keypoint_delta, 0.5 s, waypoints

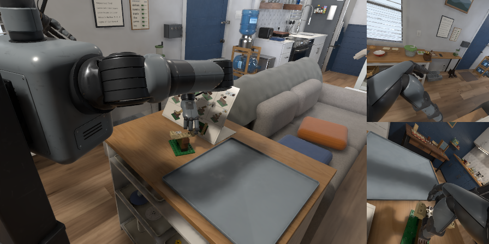R 56 508 844, -1 100 1, 10 1 -99, 27, tips 17 16 107, 27 76 109, 6 44 75, -13 40 67. L -488 150 989, 58 67 47, 66 -5 -75, 96, tips 17 13 122, 29 -106 123, 6 -107 125, -18 -107 121. Base. Camera 617, 2 48 88, 100 -4 0

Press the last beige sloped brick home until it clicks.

R504423473539492529487505530t500499500i500500500m500500500r500500500 L500500500 B500500500
